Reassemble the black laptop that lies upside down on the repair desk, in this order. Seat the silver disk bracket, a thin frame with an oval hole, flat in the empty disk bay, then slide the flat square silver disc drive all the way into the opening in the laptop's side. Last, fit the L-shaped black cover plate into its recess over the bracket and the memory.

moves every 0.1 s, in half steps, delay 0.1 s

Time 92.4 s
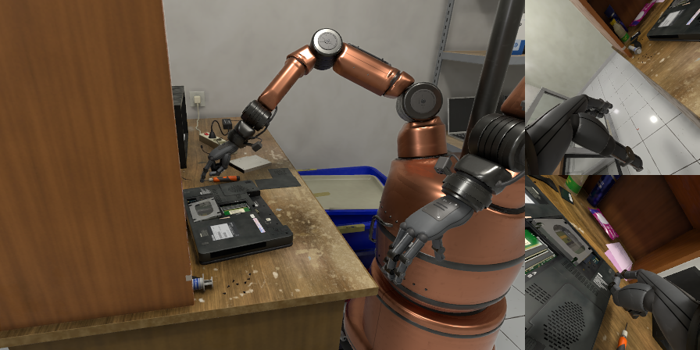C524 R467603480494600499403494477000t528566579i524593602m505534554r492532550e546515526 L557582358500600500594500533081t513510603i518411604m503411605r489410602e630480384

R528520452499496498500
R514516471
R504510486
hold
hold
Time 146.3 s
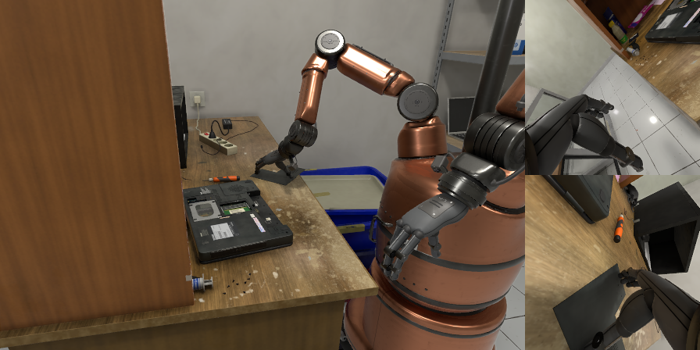C524 R509618522512594532408499538081t509479597i517603594m503601598r490604593e553516542 L557583361500600500595500532081t513511603i518415606m503410605r489410602e629480386

R510510520499538498500t504502501i500496503
R512510519499540498500t504501500i500497502m500501500
R514510519499540498500t504500500
R516510518499538498500t504499500i501497502
R517508516499538498500i501498502
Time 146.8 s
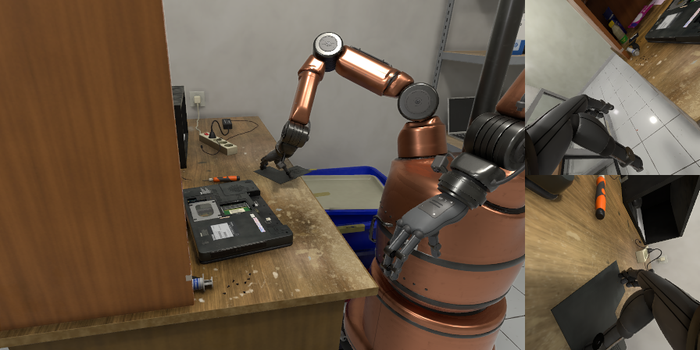C524 R511618526522594526426499567081t509479597i517604595m503602598r490604593e551518541 L557582361500600500595500532081t513511603i518415606m503410605r489410602e629480386

R517508516499538498500t504498499m501501499e492520502
R517508514499534498500i500498501
R516508512499530498500
R510508507499522498500
R507508504499512498500
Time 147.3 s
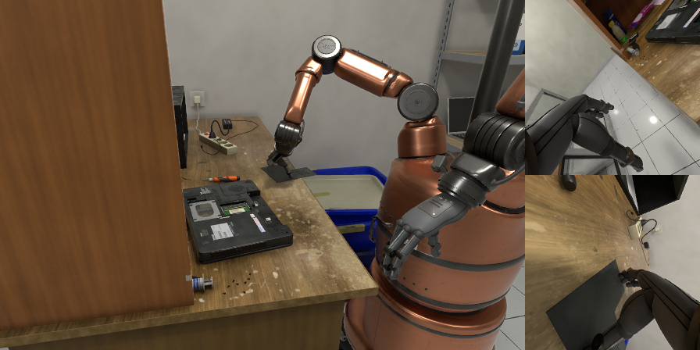C524 R515618530529594518449499586081t510477596i517605594m504603597r490604593e550520541 L557582361500600500595500532081t513511603i518415606m503410605r489410602e629480386

R504508501500506500500
Rt502500500
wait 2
Rt503503502i501496503
Rt503506503i501494503m500498501
Rt503508504i501493504
Rt503507504
R504508501t503507504
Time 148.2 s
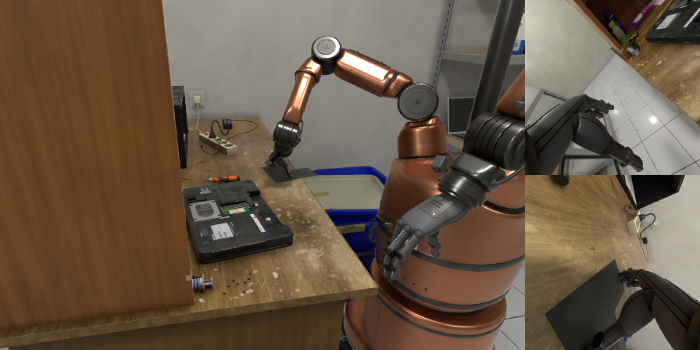C524 R515618530530594517452499588081t509478596i517604595m504602597r490604593e550520541 L557582361500600500595500532081t513511603i518415606m503410605r489410602e629480386

R507508502
R511508503t503505503i500495503
R513508502t503503501i500496502
R513510502t503501501i501497502m500501500
Rt503500500i501498501
